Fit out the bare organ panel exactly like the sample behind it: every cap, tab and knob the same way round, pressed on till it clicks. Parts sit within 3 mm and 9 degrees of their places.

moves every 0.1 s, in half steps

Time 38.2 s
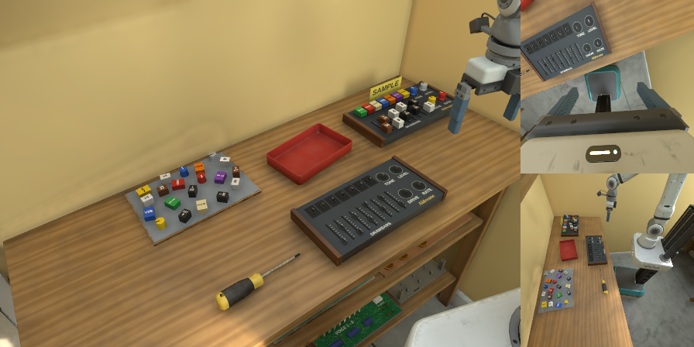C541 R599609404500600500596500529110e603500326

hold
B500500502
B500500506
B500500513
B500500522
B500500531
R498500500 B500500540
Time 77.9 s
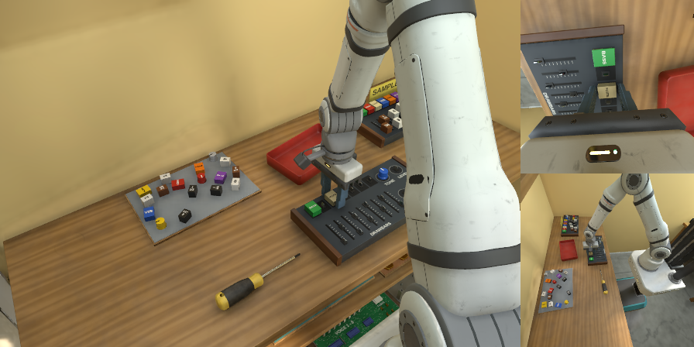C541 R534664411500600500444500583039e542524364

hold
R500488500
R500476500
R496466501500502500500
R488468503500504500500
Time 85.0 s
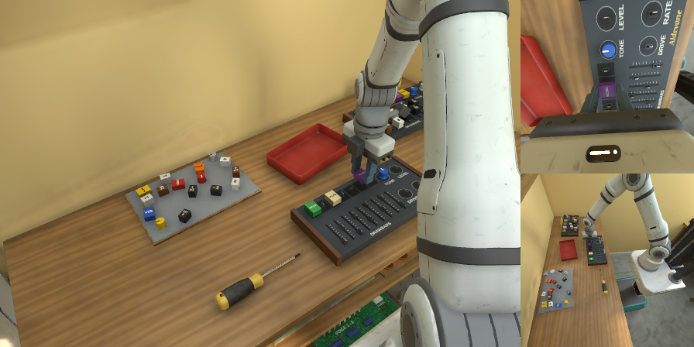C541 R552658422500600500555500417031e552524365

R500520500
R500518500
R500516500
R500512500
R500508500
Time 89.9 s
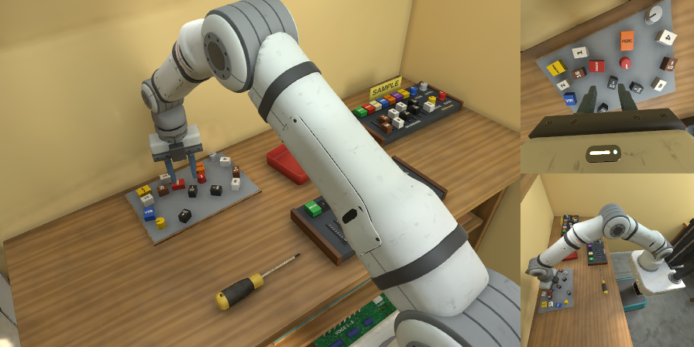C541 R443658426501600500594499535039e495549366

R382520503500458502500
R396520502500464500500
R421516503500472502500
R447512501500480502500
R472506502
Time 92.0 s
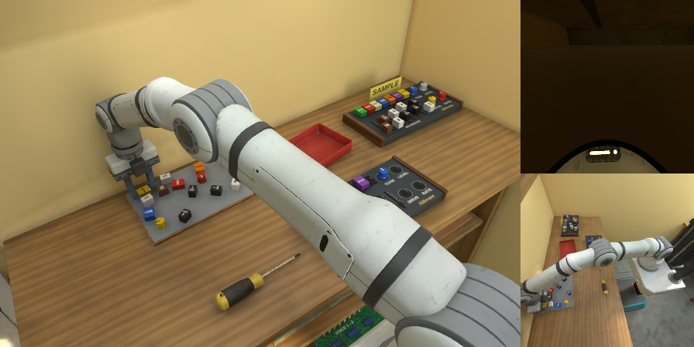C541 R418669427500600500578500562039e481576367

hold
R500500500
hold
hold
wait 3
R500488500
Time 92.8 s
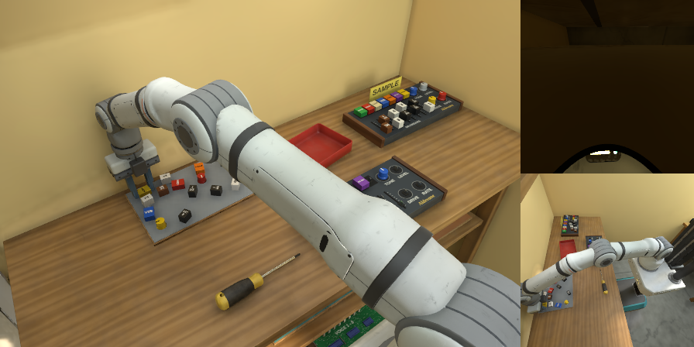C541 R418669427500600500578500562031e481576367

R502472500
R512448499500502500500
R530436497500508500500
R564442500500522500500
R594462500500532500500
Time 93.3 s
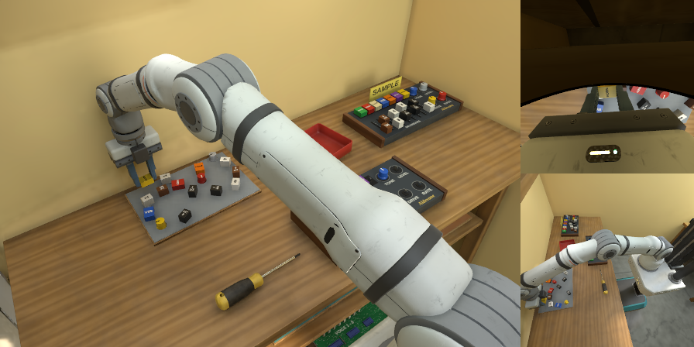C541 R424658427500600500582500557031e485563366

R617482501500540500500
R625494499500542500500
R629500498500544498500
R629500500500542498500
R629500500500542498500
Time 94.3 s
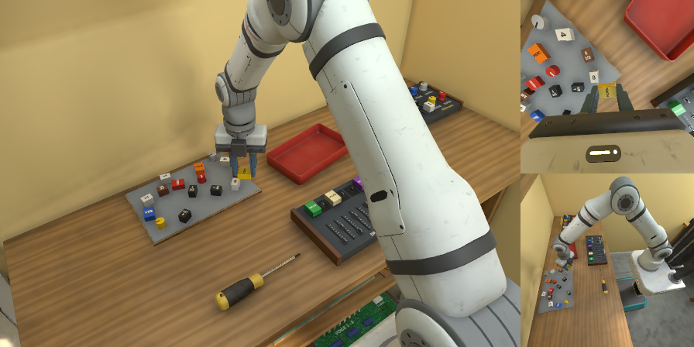C541 R483656427499600500600501490031e518532366

R627500501500542500500
R627500501500544500500
R627500501500544500500
R627500499500544498500
R627498501500542498500
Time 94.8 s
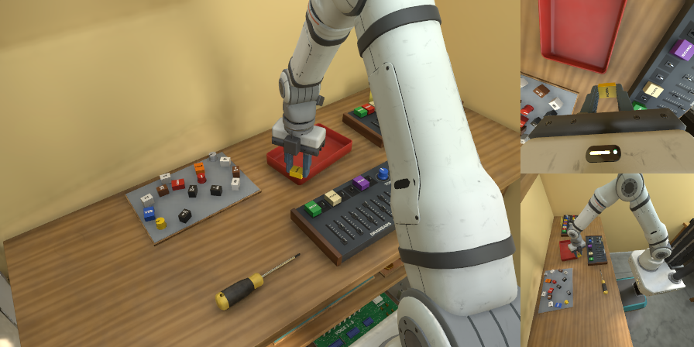C541 R518656427499600500587501451031e534527366

R629500500500542498500
R627500501500542500500
R621500500500542500500
R608498499500536500500
R590500499500530498500
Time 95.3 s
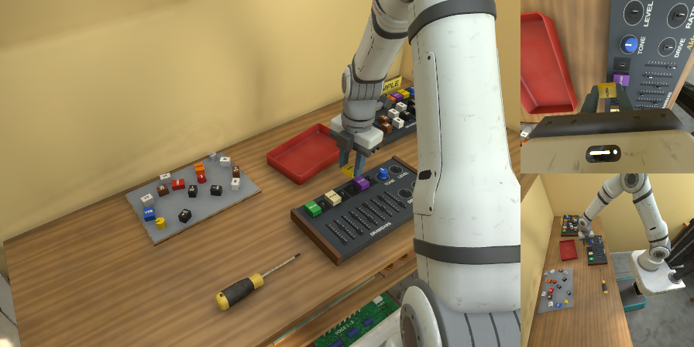C541 R549656427499600500565501424031e550525366

R564500500500522498500
R541500501500514498500
R518500500
R506500499500502500500
R500500500
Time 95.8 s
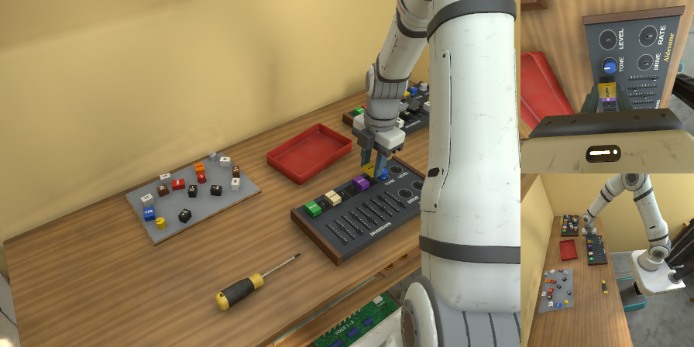C541 R558656427500600500555500417031e555525366

hold
hold
hold
R500506500
R502514500
R502520500
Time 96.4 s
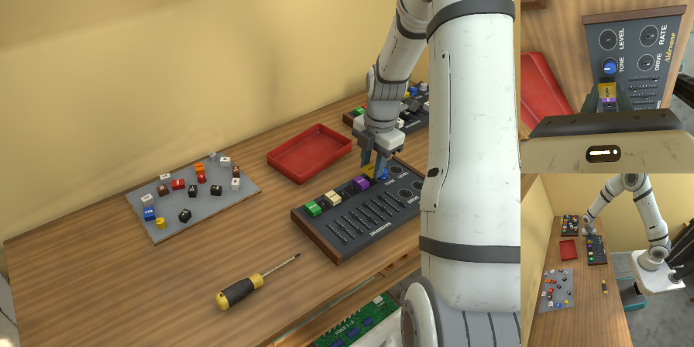C541 R558657427500600500556500417031e555526367

R500520500
R500518500
R500516500
R500518500
R500522500
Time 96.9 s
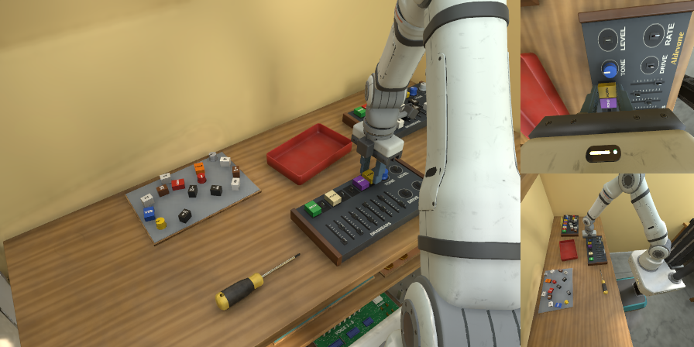C541 R559662427500600500556500417031e556528370

R500526500
R500528500
R500532500
R500530500
R500518500
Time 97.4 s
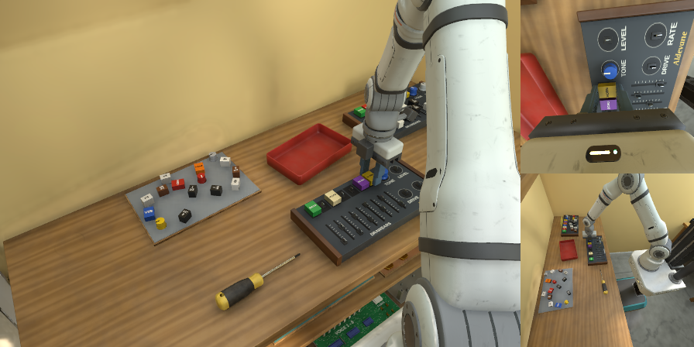C541 R559663427500600500556500417031e556529371

R500508500
R500504500
hold
hold
R500504500500500500510
R500504500500500500508
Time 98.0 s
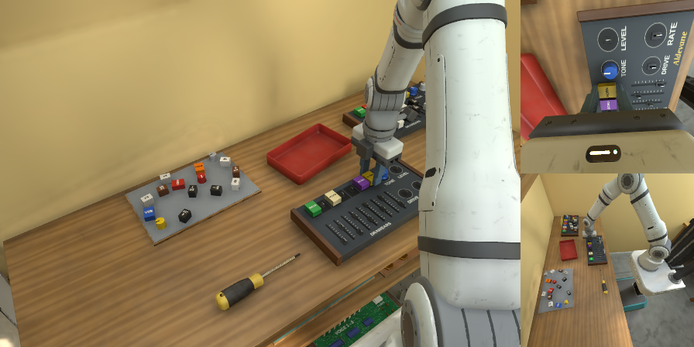C541 R559663427500600500556500417033e556529370

hold
hold
hold
hold
R500488500
R498476500
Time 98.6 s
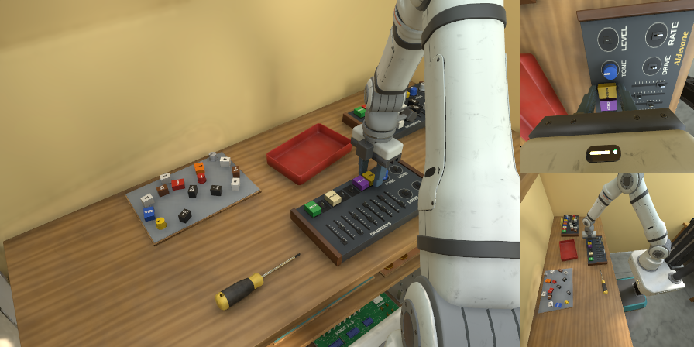C541 R558663427500600500556500417039e556529370

R490468502500492500500
R476468503500478500495
R445478510500450500500
R416490517500424500500
R394498519500404500500
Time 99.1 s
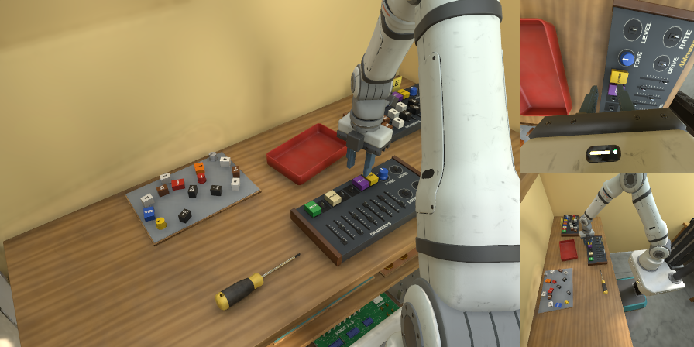C541 R549657429500600500578500438034e550526368

R388500521500398500500
R386500521500396500500
R386500521500396500500
R384500523500394500500
R386500521500394500500
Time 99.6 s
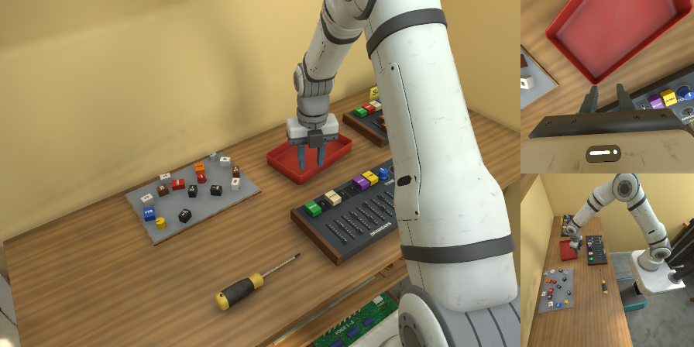C541 R520657434500600500597500523034e535531371

R386500521500396500500
R386502521500396502500
R386510521500396502500
R388516521500398502500
R396520519500406500500
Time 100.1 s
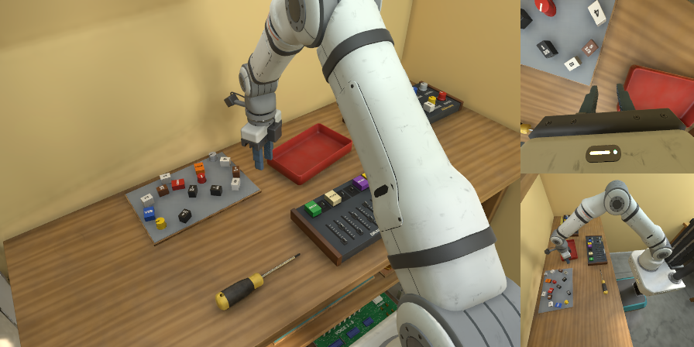C541 R495658439500600500550500586034e520540373

R410520518500416500500
R431516513502436500500
R453512508502456502500
R474504504500476502500
R490502502500488502500
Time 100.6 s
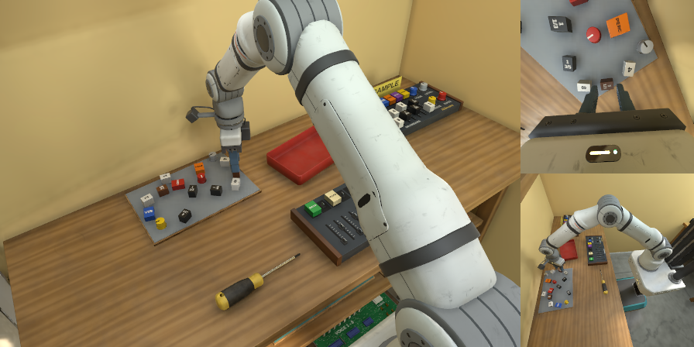C541 R476663442500600500495500600034e511548376

hold
R500500500500500500500
hold
hold
hold
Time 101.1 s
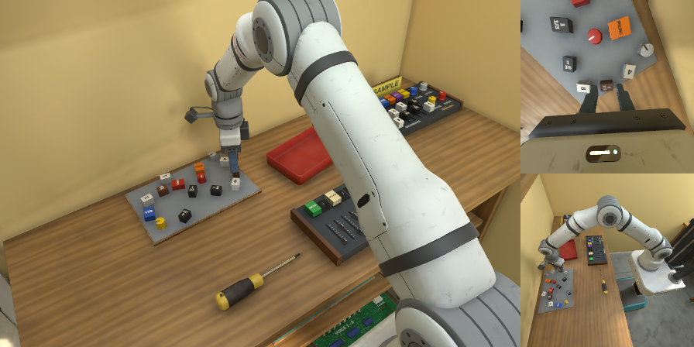C541 R475663443500600500492500600034e511548376

R502508500
R503518497500502500500
R503528497
R502528498
R500522500
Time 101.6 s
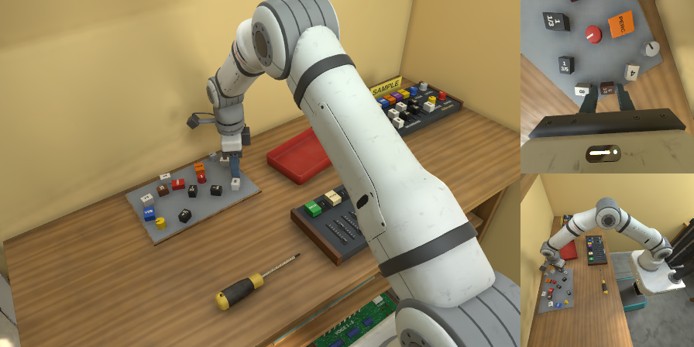C541 R476667442500600500493500600034e511551377

R500514500
R500506500
hold
hold
R500500500500500500466
hold
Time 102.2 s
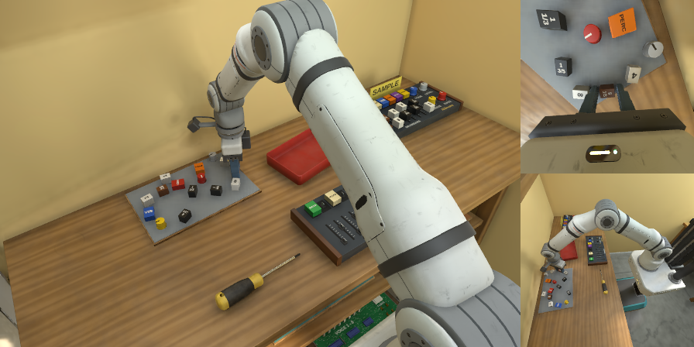C541 R476669442500600500493500600034e510552378

hold
hold
hold
hold
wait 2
R500486500
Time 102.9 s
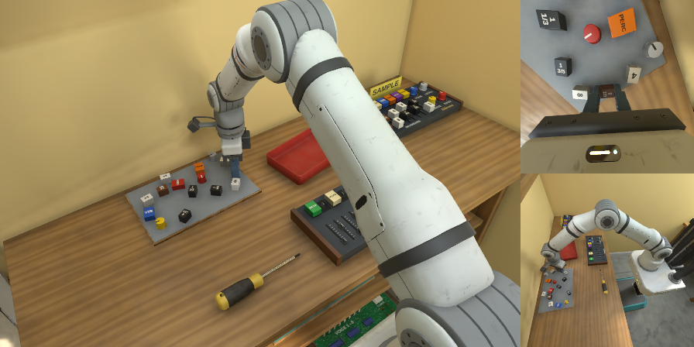C541 R476669442500600500493500600025e510552378

R502472498
R510448492500498500500
R522436481500494500500
R550444458500488500500
R576464434500482500500
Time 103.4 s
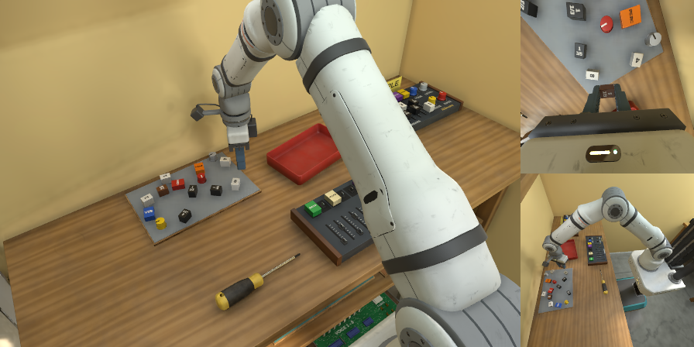C541 R482657437500600500487500599025e514542372

R595484420500478500500
R600494415500476500500
R601500412500476498500
R601502412500476498500
R602500414500476498500
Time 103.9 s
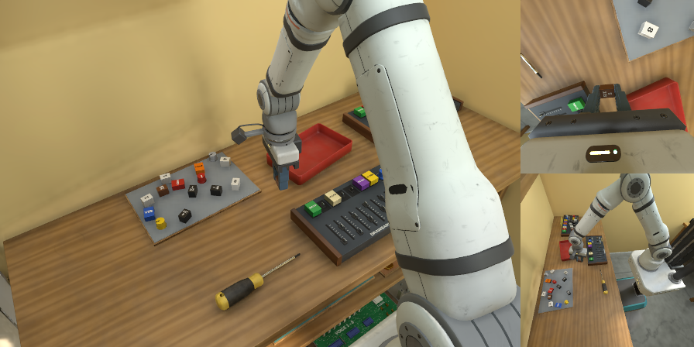C541 R507656415500600501467499594025e527525362

R602500414498476498500
R600500416498476498500
R596502417500476500500
R586502426500478500500
R574500437500482498500
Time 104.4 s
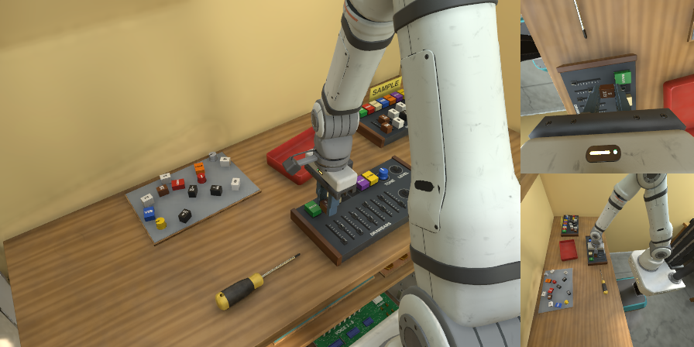C541 R531656395499600500449499586025e539515352

R552500456500488498500
R533500474500492498500
R516500488
hold
hold
hold
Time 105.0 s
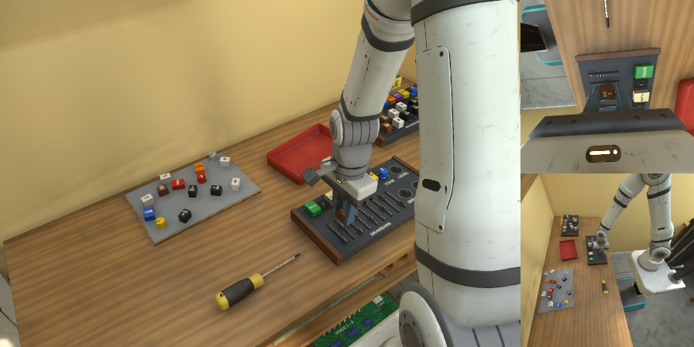C541 R537656390500600500445500583025e543513349

hold
R500500500
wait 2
R500506500
R500514498
R500520500
R500520500
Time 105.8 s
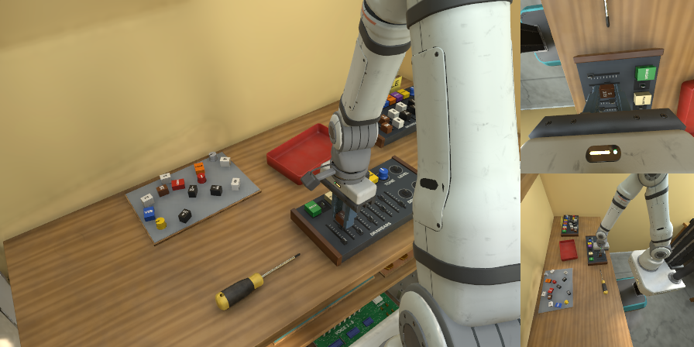C541 R537659390500600500445500583025e543514352

R500518500
R500516500
R500520500
R500522500
R500526500
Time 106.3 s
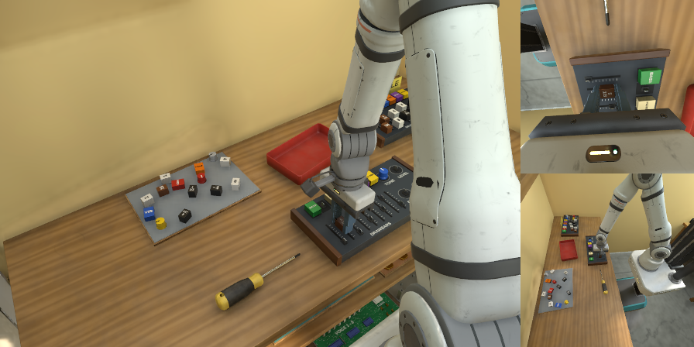C541 R536663390500600500445500583025e542517356

R500528500
R500532500
hold
R500520500
R500508500
R500504500
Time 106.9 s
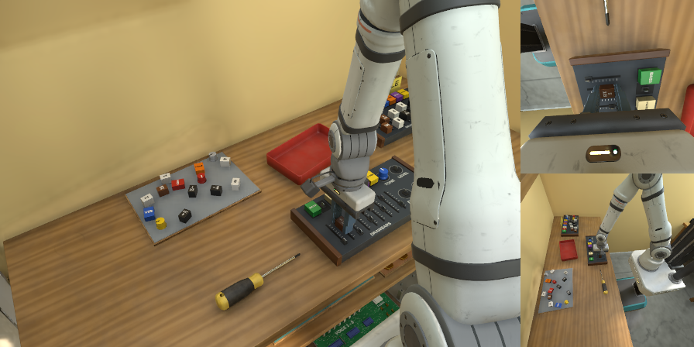C541 R536663390500600500445500583025e542517356

hold
hold
R500504500500500500510
R500504500500500500508
hold
hold
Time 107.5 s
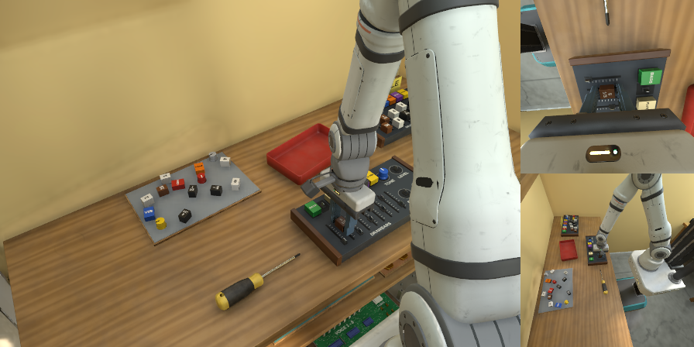C541 R536663390500600500445500583033e542517356

R500500500
hold
hold
R500488500
R500476500
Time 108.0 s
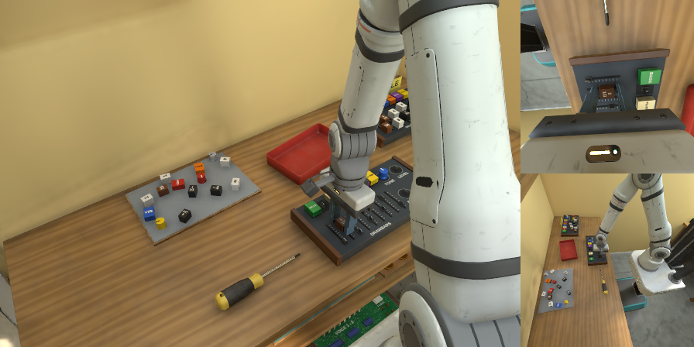C541 R536663390500600500445500583033e542517356

R500466500
R497468503
R476478513500508500500
R454490531500516500500
R427498549498524500500
